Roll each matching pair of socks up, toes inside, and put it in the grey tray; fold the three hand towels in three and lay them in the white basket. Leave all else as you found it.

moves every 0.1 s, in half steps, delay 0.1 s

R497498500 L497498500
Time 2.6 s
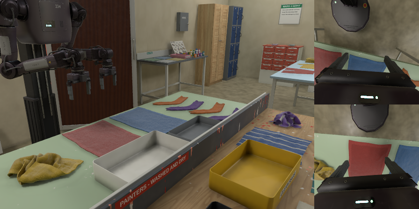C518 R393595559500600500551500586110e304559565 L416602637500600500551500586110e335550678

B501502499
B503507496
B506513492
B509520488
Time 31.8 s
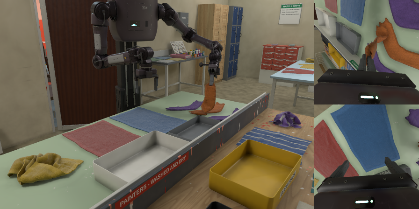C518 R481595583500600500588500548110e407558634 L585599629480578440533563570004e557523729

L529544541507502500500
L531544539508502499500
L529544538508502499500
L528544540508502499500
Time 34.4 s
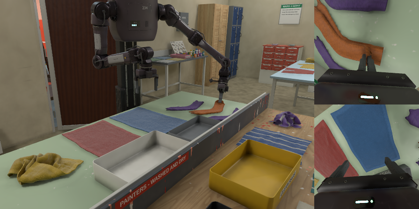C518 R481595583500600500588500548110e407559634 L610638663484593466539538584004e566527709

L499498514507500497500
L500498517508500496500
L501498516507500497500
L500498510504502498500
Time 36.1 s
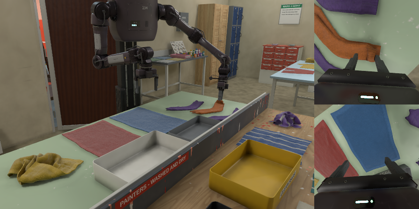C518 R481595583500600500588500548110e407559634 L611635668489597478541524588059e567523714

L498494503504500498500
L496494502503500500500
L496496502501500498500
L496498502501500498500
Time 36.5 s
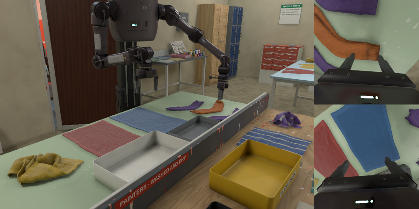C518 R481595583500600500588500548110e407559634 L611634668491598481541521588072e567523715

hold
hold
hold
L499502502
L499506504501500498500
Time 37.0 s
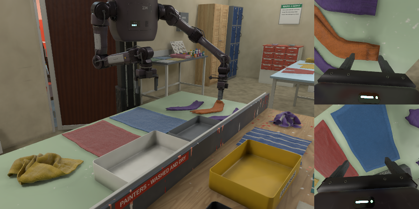C518 R481595583500600500588500548110e407559634 L611635668491598481542521589072e567522715

L501512506504498498500
L500518507507498497500
L498520506505498496500
L501520506504498498500
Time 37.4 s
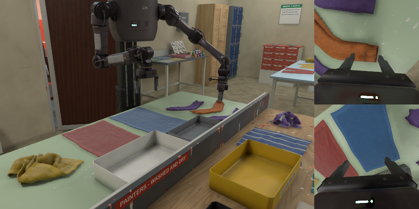C518 R481595583500600500588500548110e407559634 L612638669493599484541517590072e567524713

L498520503
L497518500501500498500
L497512500
L496506502
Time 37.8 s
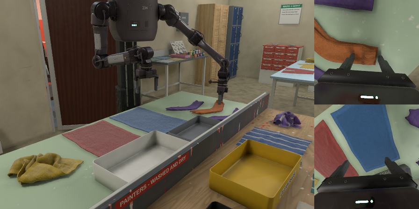C518 R481595583500600500588500548110e407559634 L612643670493599486541515590072e566527710

hold
hold
hold
L497504500504500498497
L497506500508500496500
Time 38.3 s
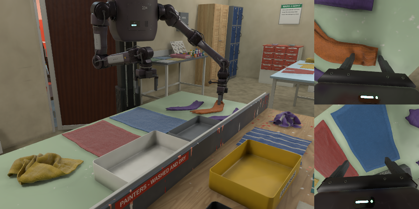C518 R481595583500600500588500548110e407559634 L612643670494599486541515590071e566528709

hold
L496504499
hold
L495504496499500502497
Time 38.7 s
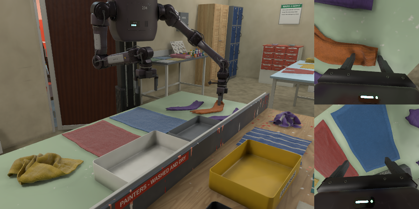C518 R481595583500600500588500548110e407559634 L612644670496599491541510591069e566528709

hold
L495504494497500500497
L493504493
L491504491496500502497
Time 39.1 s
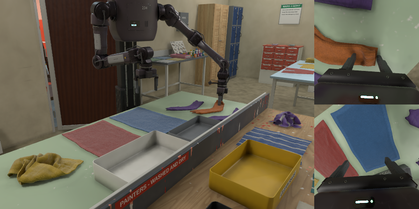C518 R481595584500600500588500548110e407559634 L612644670496600492540509591064e566528708

hold
L491504491496502502497
hold
L491504491496502502497
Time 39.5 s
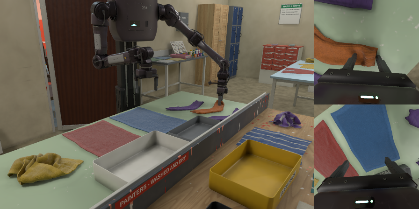C518 R481595584500600500588500548110e407559634 L612644670496600492540509591060e566528708

hold
L491504491494500501497
hold
L491504491495502504497
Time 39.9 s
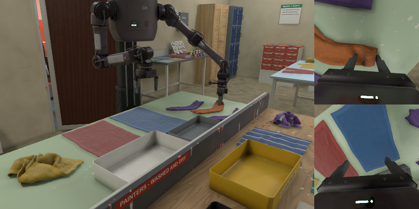C518 R481595583500600500588500548110e407559634 L612644670497600492540508591057e566528708

hold
L491504491496500502497
hold
L491502491496502502497
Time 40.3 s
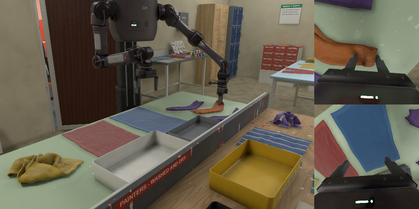C518 R481595583500600500588500548110e407559634 L612644670496600492540509591053e566529708

L491502491496502502494
L491502491
L492502494496500502494
hold
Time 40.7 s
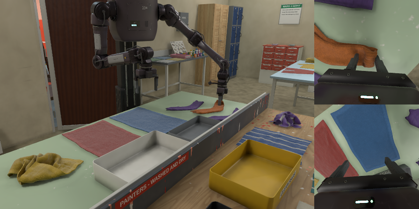C518 R481595583500600500588500548110e407559634 L612644670496600492541509591048e566529708

L494502495496500502494
hold
L494502498497500500494
hold
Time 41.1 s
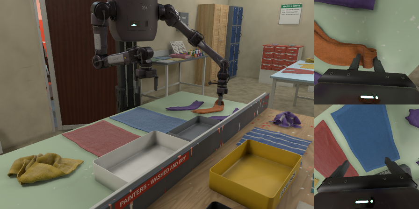C518 R481595583500600500588500548110e407559634 L612644669496599491540510591037e566529708

L496502499500500500494
hold
L496502502500500500494
hold
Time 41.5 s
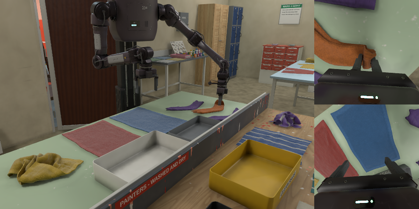C518 R481595583500600500588500548110e407559634 L612644669496599491540510591025e566529708

L496502505500500500494
hold
L496502505500500500495
hold
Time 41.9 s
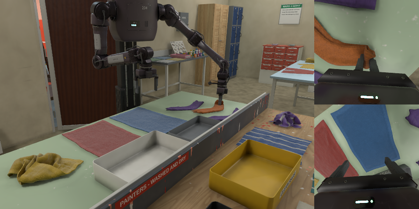C518 R481595583500600500588500548110e407559634 L612644668496599490540511591015e566529708

L495502504502502501497
hold
L496504505501500498497
hold
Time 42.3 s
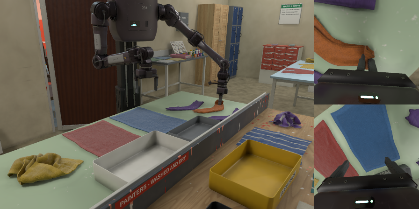C518 R481595583500600500588500548110e407559634 L612644668495599490541512590009e566529708

L496502505
hold
hold
Re506502505
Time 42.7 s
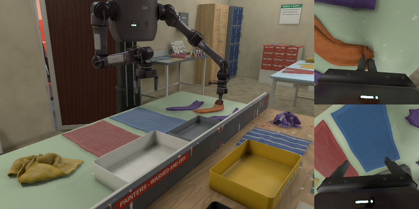C518 R481595583500600500588500548110e407559634 L612644668496599489541511591007e566529708

Re512502511
R497498500500500500470
R497500500498494499500e505498506 L494496501500500500500
R497500500496488499500e502498504 L491486499499500502500
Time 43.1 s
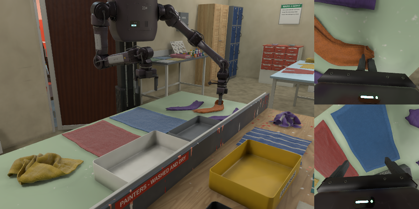C518 R481595583500600500587500549110e408559635 L612644668496599489541511591007e566529708

R499500502494482498500 L490472493496500502500
R500502500491476499500 L491458489493500503500
R500502500491470499500 L487450488492502504500
R498502499491468499500 L483448485492502504500
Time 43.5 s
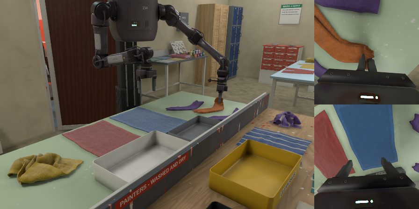C518 R481596583501600495578503562081e407559636 L610638666494599486541516590007e566526712

R500502500491468499500 L485450484492500504500
R500502500490468497500 L486452482490500503500
R500502500490468497500 L487452481490500503500
R502502501490468497500 L484452481489500502500
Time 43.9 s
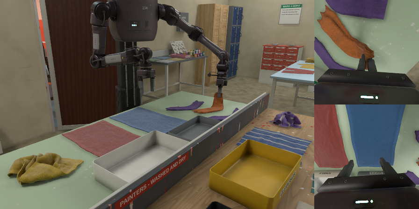C518 R482596583504599488561507579080e403558634 L607627663491597480540522589007e567519718

R502502501491468499500 L482450480489498502500
R500502500491468499500 L482450480488498503500e505468521
R503502500490468497500 L482452477486500502500e504468518
R503500500490468497500 L483454475486500502500
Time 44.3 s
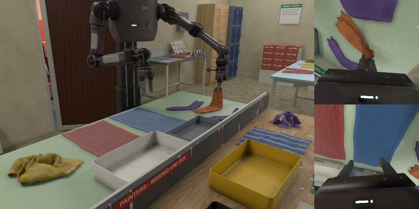C518 R483597583509598482540513591080e399558633 L604617658490595471539531587007e568512724

R502500501491468499500 L483452475489498502500
R502502501491468499500 L482452477489498502500
R503500502490468497500 L480454476486500502500
R502500501490468497500 L480454476486500502500
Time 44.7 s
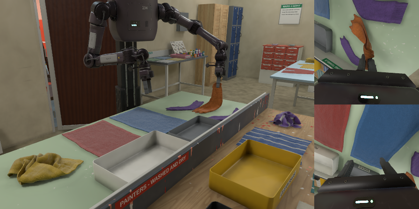C518 R484597583515596478516519597080e394557630 L601606652489592463538539584007e567508728

R502500501488468499500 L479454475488498503500
R503500500487470501500 L479454475489498502500
R503500500487470501500 L479456475489500502500
R504500501487470501500 L482456474489500502500
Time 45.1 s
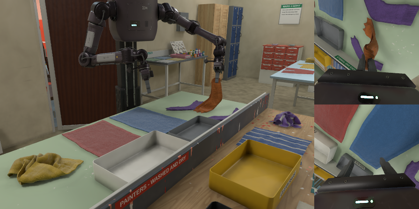C518 R485597583521594473493529596080e389555623 L597597647488588454536547581007e563508733

R504500501486470502500 L480456473489498502500
R503500502484470501500 L479456475489498502500
R503498502484470501500 L477456474490500503500
R502498501486470502500 L477454474492500501500
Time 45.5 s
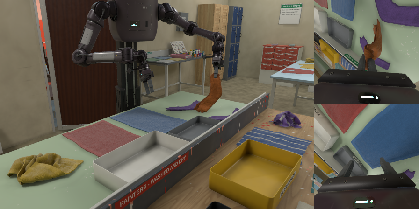C518 R486598583527591468471539588080e384550610 L593587641487584447535554577007e559510735

R504500501486470502500 L477454474492498501500
R505500504486470502500 L477456474492498501500e498500503
R503498502486470502500e499462437 L476456472492500501500
R505500504486468502500 L474456471492500501500
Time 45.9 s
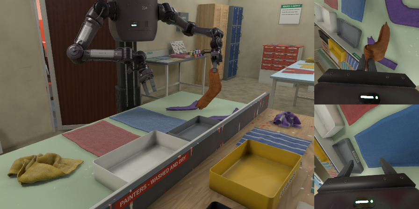C518 R488598584532588465451547574080e382543596 L589578635487581443534558574007e558511736

R504500501486470502500 L475456470490500503500
R503500502486470502500 L475458470490500503500
R504498505484470501500 L474458471492498501500
R504500505486470499500 L474460471492498501500
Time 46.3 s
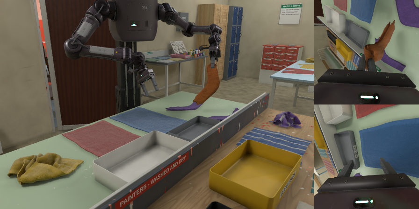C518 R489598584539585464435553555080e382534584 L584569628486577437532563570007e557512736

R505500504486470502500 L472464470490500500500
R505500504483470503500 L473466468490500500500
R505498504482472502500 L472468467490498503500
R503498502480474503500 L472472467490498503500
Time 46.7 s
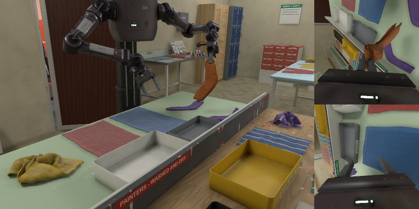C518 R491598584546581463424557531080e383528577 L579561621486572432531568566007e557514735

R503498502480474503500 L471476469
R505500504479474502500 L471478469494500501500
R505500504478474504500 L471478469e519492487
R504500501478474504500 L468480469497500500500e523486485
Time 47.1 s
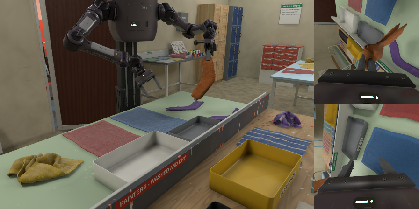C518 R492598585552576461419558506080e387523572 L573556614485569429530571563007e558515733

R506500502479474502500 L469480468497500500500
R503498502479474502500 L467482467497500500500
R502498504478474504500 L467482467496500502500
R504498505478474504500 L467482467
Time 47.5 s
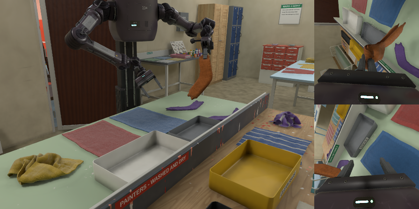C518 R494598585558571460419555481080e392520568 L566552606485568428530572562007e563513730

R505500504480474503500 L466482465
R506500505480474503500e511496495 L464482464497500500500
R505498504478476504500e503506502 L464484464
R503498507478476504500e495512506 L465484467497500500500e530472465
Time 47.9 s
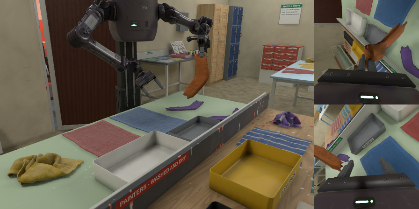C518 R496598585564566461424548456080e396518566 L559549598484567427529574561007e570508724

R503498507478476504500e494514508 L465484467496500502500e520500462
R505498504475478504500e496514509 L463486466e513524458
R505498504473478503500e496516512 L463486463
R505498504473478503500e493516513 L463488463497500500500
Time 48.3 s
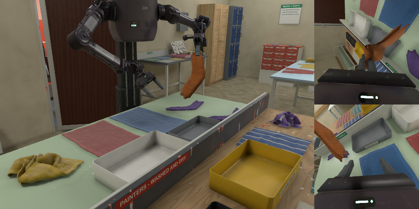C518 R497597586569561461432535436080e395521568 L552546590484565426528575560007e575507716

R505498504475478504500e493514510 L461490462
R502498504475480504500 L461490462497500500500
R504498505475480504500e499508504 L459490461
R505496506475478504500e494508508 L459492461497502500500
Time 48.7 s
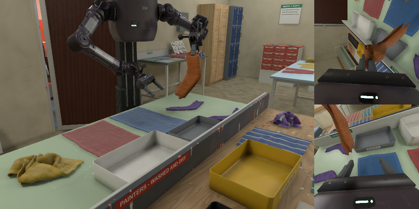C518 R498597587573556461443519420080e394524570 L544544581484564425528576559007e575518704

R504498505476480502500e495506506 L461492465
R502498504479482502500e496504505 L466494468497500500500
R501498506484486501500e494506505 L475498477
R500498503490492500500 L482498487
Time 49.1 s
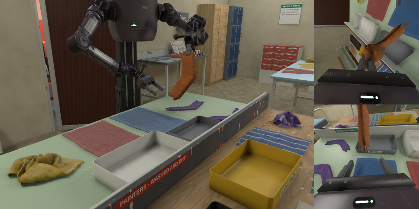C518 R500597587578551463455503411080e393526571 L536543573483563424528577558007e573525692

R500498503494496501500e495502504 L491496496
L497498500
L499500502499500502500
hold
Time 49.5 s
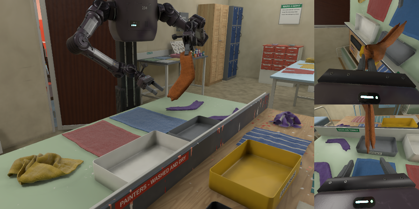C518 R500597588578550463458500409080e392527572 L535543571483563424528577558007e572526689

L499498502
hold
hold
R496498502
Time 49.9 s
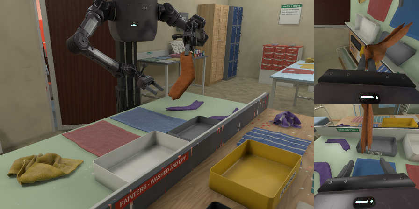C518 R500597588578550463458500409080e392527572 L535543571483563424527577557007e572526690

L499498504
hold
hold
hold
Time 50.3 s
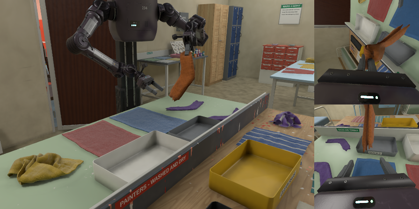C518 R500597588578550463458500409080e392527572 L535543572483563424527577557007e572526690

hold
hold
hold
hold
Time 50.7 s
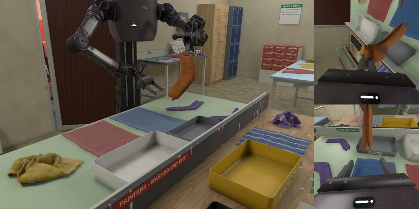C518 R500597588578550463457500409080e392527572 L535543571483563424527577557007e572526690

hold
hold
hold
hold
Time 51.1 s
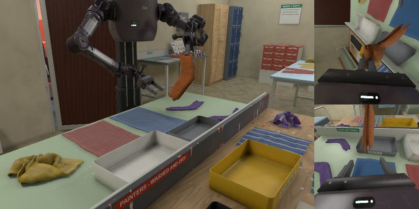C518 R500597588578550463457500409080e392527572 L535543572483563424527577557007e572526690

hold
hold
hold
hold
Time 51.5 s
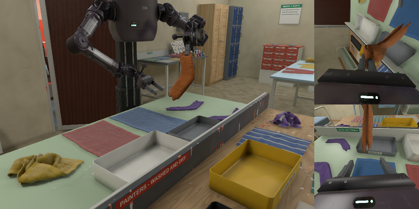C518 R500597588578550463458500409080e392527572 L535543571483563424527577557007e572526690

hold
hold
hold
R508494496
R518490488502502501500
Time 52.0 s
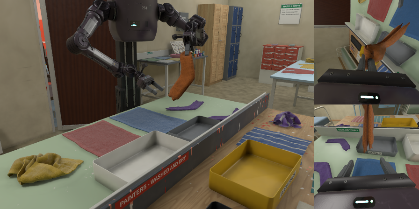C518 R500597588578550463458500409080e392527572 L535543571483563424527577557007e572526690

R532490479502504504500
R544490473502504504500
R551494470500504503500
R551502470500504503500
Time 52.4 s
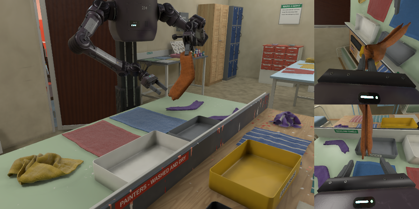C518 R507595583577552462456500410080e396526570 L535543572483563424527577557007e572526690

R549512474
R548522475
R542532479
R537534483
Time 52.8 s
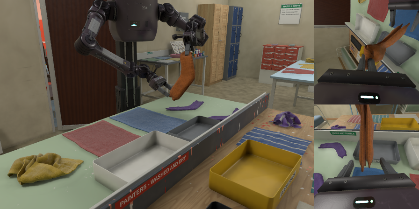C518 R518598577575553461454500411080e404528570 L535543572483563424527577557007e572526690

R525528489
R515518493
R504508498
hold
